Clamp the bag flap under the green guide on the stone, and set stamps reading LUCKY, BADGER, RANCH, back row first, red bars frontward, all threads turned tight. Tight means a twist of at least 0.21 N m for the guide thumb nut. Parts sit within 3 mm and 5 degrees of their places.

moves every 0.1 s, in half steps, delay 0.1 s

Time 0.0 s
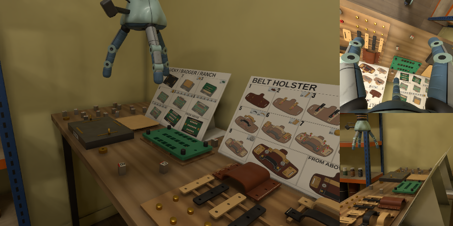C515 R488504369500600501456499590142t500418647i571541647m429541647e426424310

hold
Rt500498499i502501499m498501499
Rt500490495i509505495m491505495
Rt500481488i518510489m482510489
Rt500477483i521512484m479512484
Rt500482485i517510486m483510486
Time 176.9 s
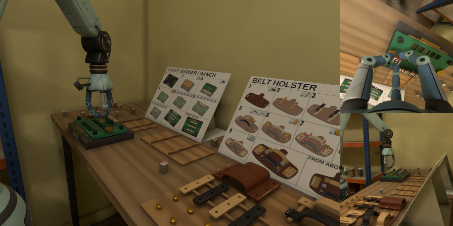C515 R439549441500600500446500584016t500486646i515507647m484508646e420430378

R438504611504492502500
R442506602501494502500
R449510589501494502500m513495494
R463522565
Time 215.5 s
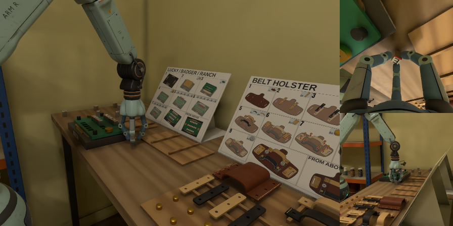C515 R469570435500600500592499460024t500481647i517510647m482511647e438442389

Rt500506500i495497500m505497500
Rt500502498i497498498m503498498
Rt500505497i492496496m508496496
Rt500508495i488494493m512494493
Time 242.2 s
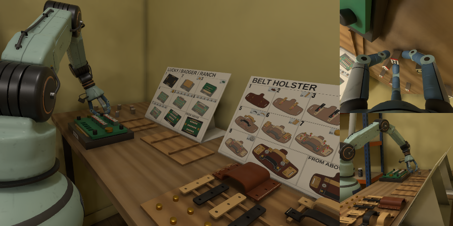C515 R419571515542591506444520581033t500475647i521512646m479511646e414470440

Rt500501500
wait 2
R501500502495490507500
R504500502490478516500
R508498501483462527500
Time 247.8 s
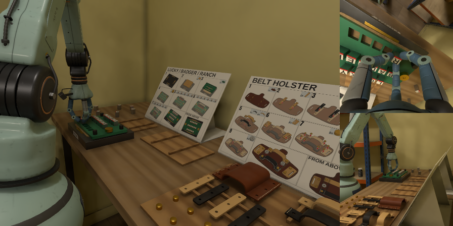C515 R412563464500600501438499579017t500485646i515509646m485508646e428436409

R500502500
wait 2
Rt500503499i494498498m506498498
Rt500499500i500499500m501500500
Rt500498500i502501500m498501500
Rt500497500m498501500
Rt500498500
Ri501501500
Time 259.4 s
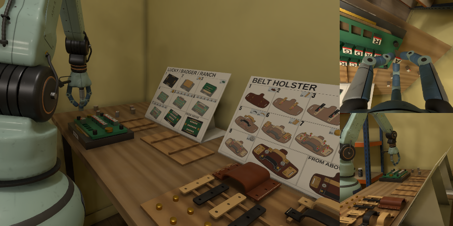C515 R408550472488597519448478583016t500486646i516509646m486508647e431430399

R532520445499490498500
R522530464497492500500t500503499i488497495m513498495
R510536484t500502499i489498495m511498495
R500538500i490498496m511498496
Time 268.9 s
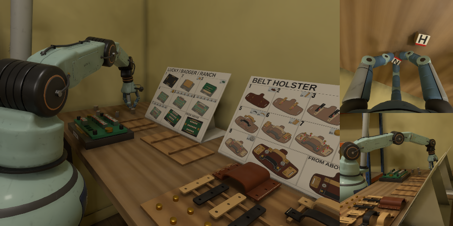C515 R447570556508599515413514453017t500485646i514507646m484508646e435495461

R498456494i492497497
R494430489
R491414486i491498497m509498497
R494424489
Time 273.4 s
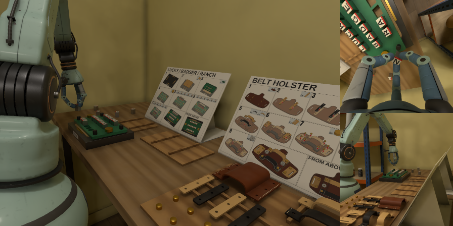C515 R404550473512599501411511545016t500486645i514508646m485509646e421437410

R557504424498556491500
R544510443498542494500
R534520459499530496500
R525530471500520497500t500501500i488498495m511498495
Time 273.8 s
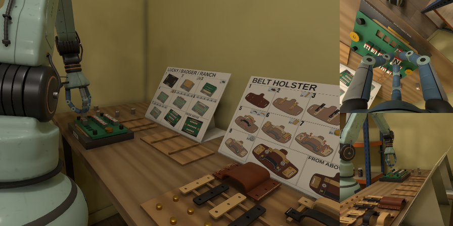C515 R416552457516599495436515575016t500486645i514508646m485509646e426432401

R516536484499510498500t499500500i490499496m509498496
R508536494
R504522499i489498496m511497495
hold
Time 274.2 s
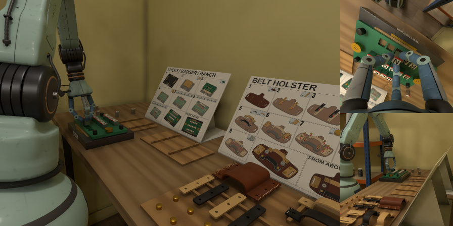C515 R419559454517598493441516579017t500485646i514508646m484509646e427433404

hold
hold
R498500501
hold
hold
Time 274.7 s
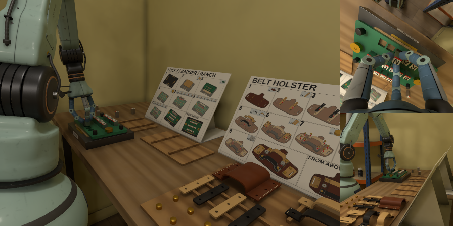C515 R419559454517598493441516579017t500485646i515508647m484509646e427433404

hold
R500500500500502503500
R502502499498504507500
R502502499498504510500
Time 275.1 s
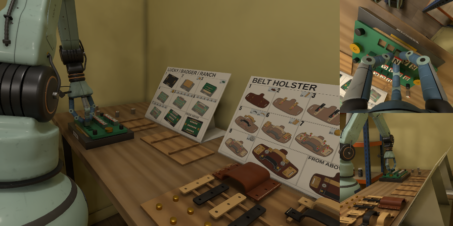C515 R419559454516598493441515580017t500485646i515508647m484509646e427433404

R500502497499504508500
hold
R500500500498500501500i489498495
R500504500
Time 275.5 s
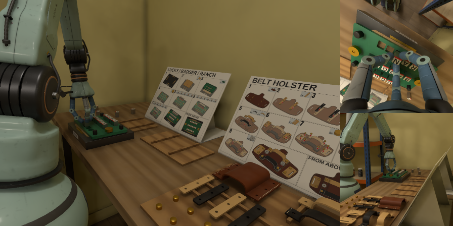C515 R419560454510599492443513581017t500485646i515508647m484509646e428433404

R500512500
R500516500
R500514500m511498496
R500508500
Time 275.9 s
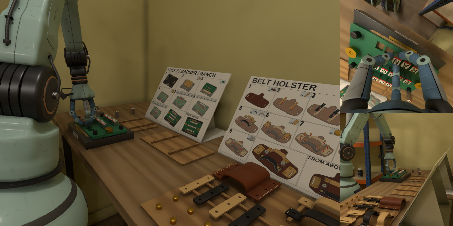C515 R419562454510599491443513581017t500485646i514508646m484509646e428434406

Rm510498496
Rt500502499i489498495m512498495
Rt500503499i487498495m513497495
Rt500504498i486497494m513497494
Ri487498494
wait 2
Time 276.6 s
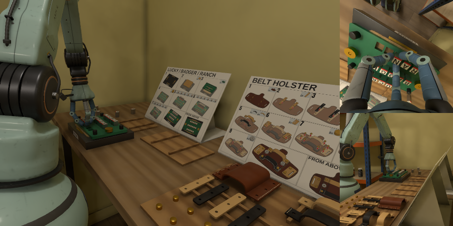C515 R419563454510599491443513581016t500486645i514507646m485508646e428434406

Rt500502500i493499498m507499498
Rt500500501i500500501m500500501
Rt500498500i502501500m498501500
Rt500497500i502502500m498501500
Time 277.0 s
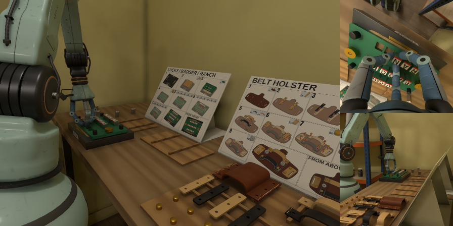C515 R419562454510599491443513581018t500485646i515508647m483509646e428434406

hold
Rt500498500i501501500
hold
Rt500499500i501501500m501500500
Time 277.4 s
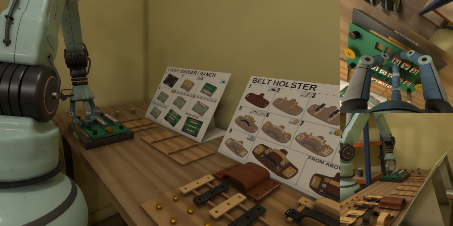C515 R419563454510599491443513581022t500482646i517509647m482509646e428434407

Rt500498500
Rm500501500
Rt500498500
hold
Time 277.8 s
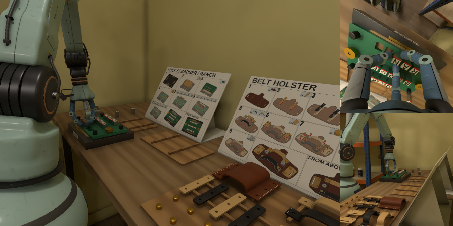C515 R419563454510599491443513581025t500480646i518510647m482510646e428434407

hold
R498482501
R495462509t500497500i502502500m498501500
R491448533503506500500
R487446563504512502500
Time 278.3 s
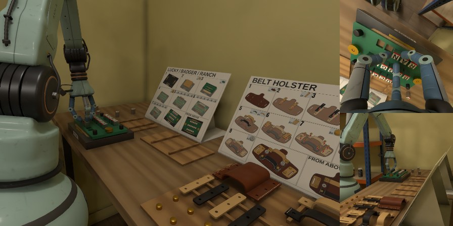C515 R418557456510599491443513581027t500478646i519511647m481511646e428433404

R483462592504518502500
R482486611505522503500i501500500
R483498618507524502500
R481500619507526502500
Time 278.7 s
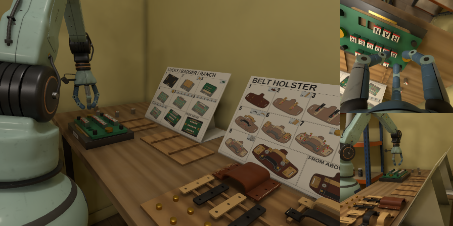C515 R415550477507600493455509589030t500477646i520512647m480511646e427437410

R480500617508526504500t500500501
R481502619508524504500
R483504621507524505500
R483510618507524505500
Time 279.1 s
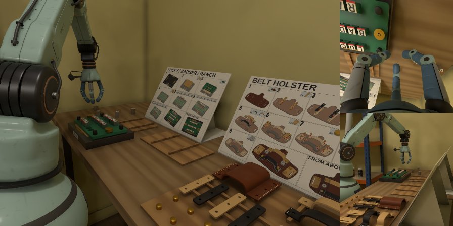C515 R410550503504600496473505596030t500476647i520512647m480511646e424450426

R485524601508520504500
R488540580507516502500
R496544545504510502500
R500540516
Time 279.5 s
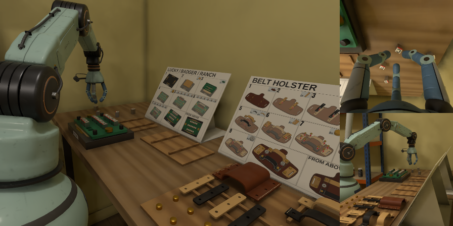C515 R407556523501600499486501599030t500477647i520512647m480511646e420469440

R501524502
hold
hold
hold
hold
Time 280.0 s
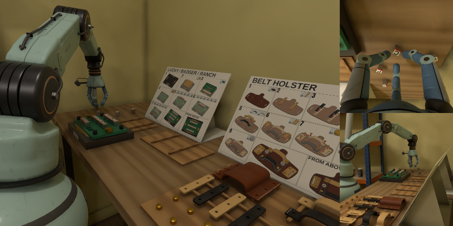C515 R407560524501600500487500599030t500477647i520512647m480511646e420473442

R500520500
R500540500t500506500i495498500m504498501
R500546500
R501540502501498502500t500506500i495497500m504498500
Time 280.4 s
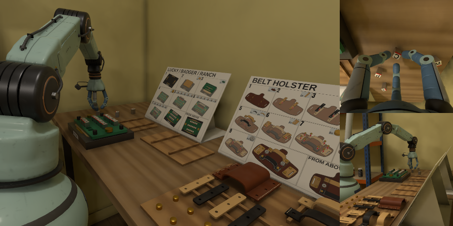C515 R407566524501600500487500599026t500479647i519511647m481511647e420475443

R500524500t500506500i495497500m505497500
R500508500t500506500i500499500m501499500
Rt500506499m501500499
Rt500503498i494497497m506497497
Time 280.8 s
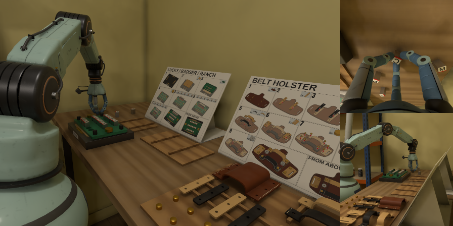C515 R407570524500600500486500599019t500486648i516509647m483509648e420477444

Rt500504497i489494495m511494495
Rt500506496i485493493m514493493
R500496500
R500478500i487496494m513495494
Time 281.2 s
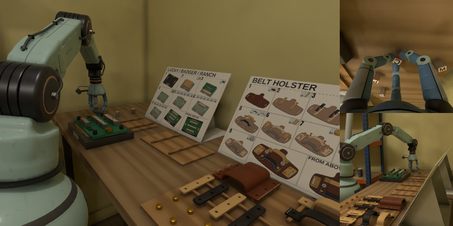C515 R407570524500600500486500599015t500488646i515507646m485507646e420477444

R500452497m513496494
R503424482500498500500i487496494
R508406460500492500500
R516426422500484500500
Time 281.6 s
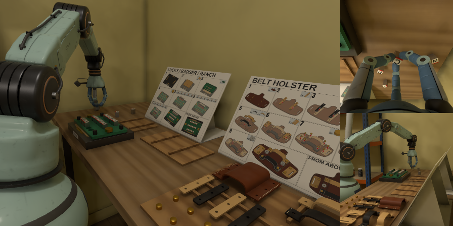C515 R408558521500600501485499599014t500488646i515507646m485508646e421470441

R523458390500478500500
R528480373499476498500
R528494371497474500500
R528500371497474500500
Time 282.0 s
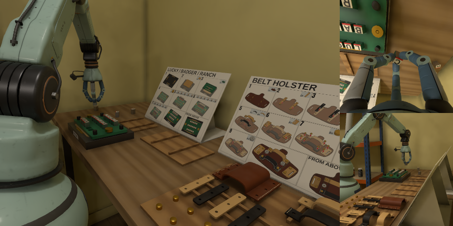C515 R413549497500600502469499595014t500488646i515507646m485508646e426448424

R528502371497474500500
R528500368497474500500
R526500372497474500500t500505498i486497494m513497494
R522504391498478501500
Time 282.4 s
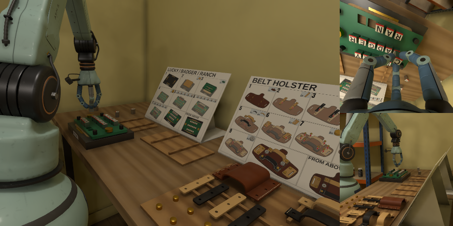C515 R418550472500600501453499588014t500488646i515507646m485508646e430434405

R518510415497484500500
R514520439497488500500
R510530455499490498500
R507536476
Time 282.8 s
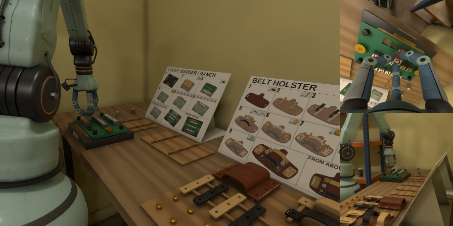C515 R423553451500600501441499581014t500488646i515508647m485508646e433428392

R502536493
R500524500498500501500t500503498m514497494
R498508501
hold
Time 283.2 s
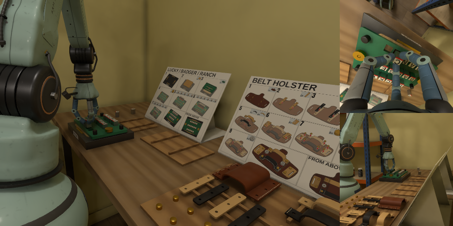C515 R423559449500600500440500580015t500488646i515508647m485508646e433429396

hold
Rt500503499
Rm515498494
hold
hold
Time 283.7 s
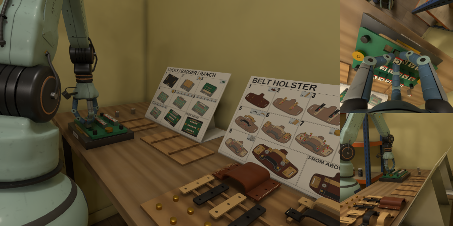C515 R423559449500600500440500580015t500488646i515508647m485508647e433429396

R503502497504502502500i486497493
R506502495507504505500
R505502496
Rt500502499
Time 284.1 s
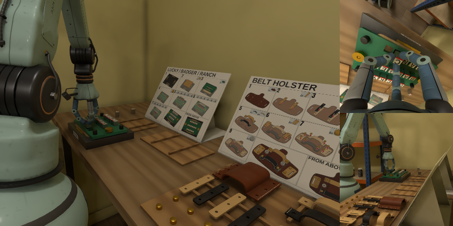C515 R423559449498600503441496580015t500488646i515508646m485509647e433429395

R500506500
R500512500i485497493
R500514500
R500514500
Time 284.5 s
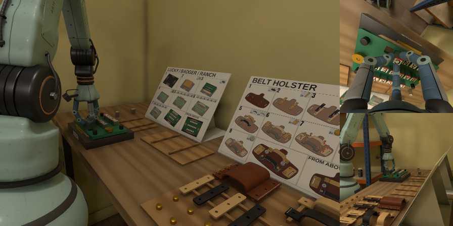C515 R424561449498600503441496581015t500488646i515508646m485509647e434429396

hold
Rm515497493
R500502500
hold
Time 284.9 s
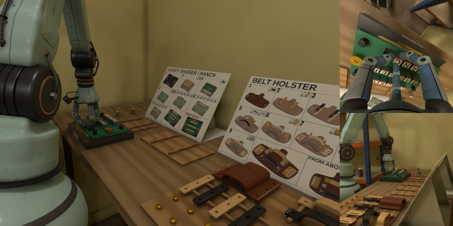C515 R424563449498600503441496581015t500488646i515508646m485509647e433430397

hold
Rt500501499i489497495m511497495
Rt500501500i496499499m504499499
Rt500499500i501501500m499501500
Rt500497500i503502500m497502500
Rt500495500i503502500m497502500
Rt500496500
Rt500496500i501501500
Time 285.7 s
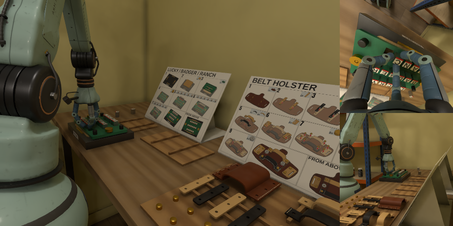C515 R424563449498600503441496581019t500486646i517509647m483509647e433430397

Rt500497501
Rt500497501
hold
hold
R500478500t500499500
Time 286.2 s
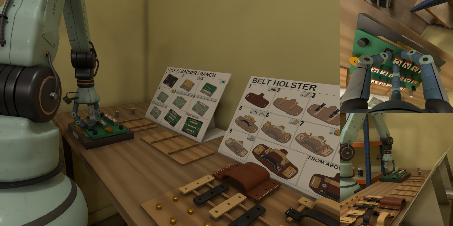C515 R424563449498600503441496581026t500480647i519510647m481510647e433430397

R502454506500504500500t500497500i502502500m498501500
R512444537500516500500
R523448572500532500500
R531470604502544499500
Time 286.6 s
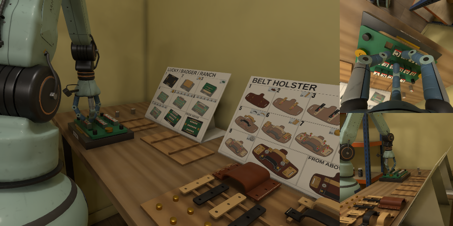C515 R425555452498600504445496584029t500478647i520511647m480511647e434428393

R537490623502552499500
R537498630502556499500
R538500627503556497500
R536502626503556497500
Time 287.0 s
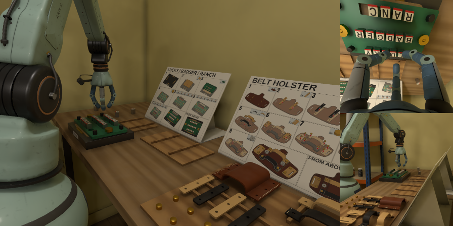C515 R432550478500600504480496598031t500477647i521512647m480511647e435435407

R535502627504556499500
R537502630506556498500
R538502627506554498500
R536502626506554498500
